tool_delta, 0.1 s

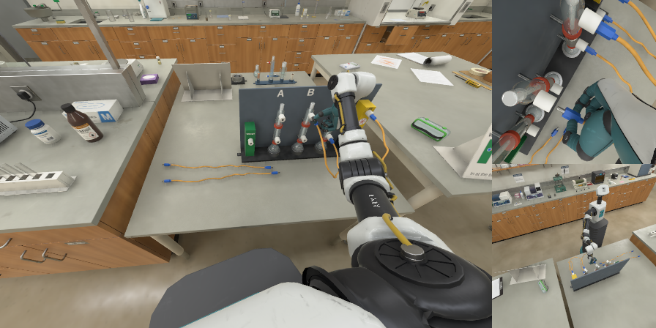R 302 447 598, -72 68 16, 70 71 10, 2, tips 19 34 105, 18 58 109, 7 45 63, -10 43 56, -22 42 51. Base. Head -19 49. Camera 708, 0 77 64, 100 0 0

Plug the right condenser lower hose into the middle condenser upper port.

R505500501500500500498t500507497i502489493m500500500r500500500l500500500 B500500500 E500500
